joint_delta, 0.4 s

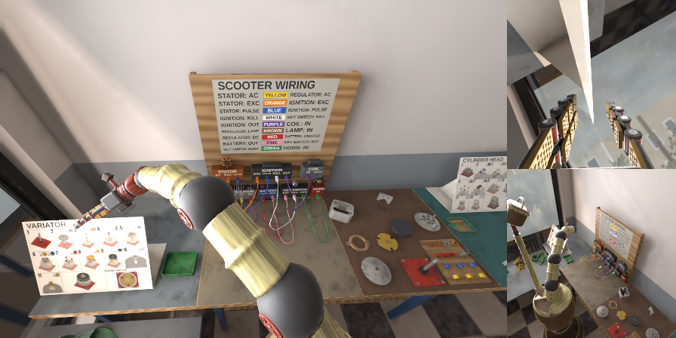R joints -32 39 17 63 75 55 107, 628 640 261, -9 88 -46, -84 18 51, 43. Torso joints 215. Base. Camera 61 175 865, 73 -21 -65, -27 -96 1

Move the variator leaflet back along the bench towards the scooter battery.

R496496510510512493483500 B500500500
